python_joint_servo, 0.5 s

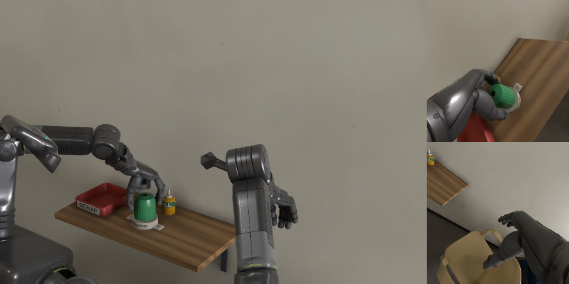R joints 138 79 -80 108 -86 100 -151, 410 -399 229, 0 0 -100, 100 0 0, 96, tips 15 -12 123, 21 106 124, 4 106 125, -13 107 122, -28 104 102. L joints 118 31 -99 90 81 -62 42, 608 74 64, 0 1 -100, -93 37 0, 66, tips 15 -6 125, 24 -87 126, 7 -87 125, -10 -41 65, -22 -39 58. Torso joints 175. Base. Camera -732 -1006 962, 78 50 -38, 56 -83 4
right.servo_j([2.411, 1.378, -1.400, 1.885, -1.508, 1.751, -2.627])
right.gripper.move(0.096)
right.move_thumb(0.015, -0.012, 0.123)
right.move_index(0.021, 0.106, 0.124)
right.move_middle(0.004, 0.106, 0.125)
right.move_ring(-0.013, 0.107, 0.122)
right.move_little(-0.028, 0.104, 0.102)
left.servo_j([2.053, 0.537, -1.721, 1.570, 1.413, -1.077, 0.734])
left.gripper.move(0.066)
left.move_thumb(0.015, -0.006, 0.125)
left.move_index(0.024, -0.087, 0.126)
left.move_middle(0.007, -0.087, 0.125)
left.move_ring(-0.010, -0.041, 0.065)
left.move_little(-0.022, -0.039, 0.058)
torso.move(0.175)
base.move(0.000, 0.000, 0.000)

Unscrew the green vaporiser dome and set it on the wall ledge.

right.servo_j([2.410, 1.380, -1.401, 1.885, -1.509, 1.750, -2.629])
left.servo_j([1.797, 0.472, -1.345, 1.179, 1.881, -1.287, -0.612])
left.gripper.move(0.065)
left.move_index(0.024, -0.088, 0.125)
left.move_middle(0.006, -0.087, 0.125)
left.move_ring(-0.010, -0.040, 0.066)
left.move_little(-0.021, -0.039, 0.060)
